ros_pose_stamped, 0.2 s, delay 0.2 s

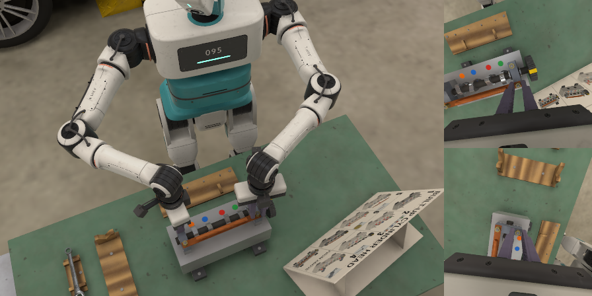R 524 -214 168, 0 0 -100, -98 -18 0, 20. L 549 15 169, 0 0 -100, 3 100 0, 20. Base. Camera 1039 -197 1342, -52 12 -84, 26 96 -2
right_pose: {position: {x: 0.5236, y: -0.2136, z: 0.1675}, orientation: {x: 0.768, y: -0.640, z: 0.003, w: 0.001}}
right_gripper: {position: 0.0201}
left_pose: {position: {x: 0.5494, y: 0.0153, z: 0.1689}, orientation: {x: -0.013, y: -1.000, z: 0.001, w: 0.001}}
left_gripper: {position: 0.0199}
base: {forward: 0.0000, left: 0.0000, turn_left: 0.000}

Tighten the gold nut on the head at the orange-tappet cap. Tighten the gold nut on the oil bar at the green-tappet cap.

right_pose: {position: {x: 0.5094, y: -0.2246, z: 0.2149}, orientation: {x: 0.769, y: -0.640, z: 0.003, w: 0.000}}
left_pose: {position: {x: 0.5355, y: 0.0262, z: 0.2158}, orientation: {x: -0.012, y: -1.000, z: 0.000, w: 0.001}}
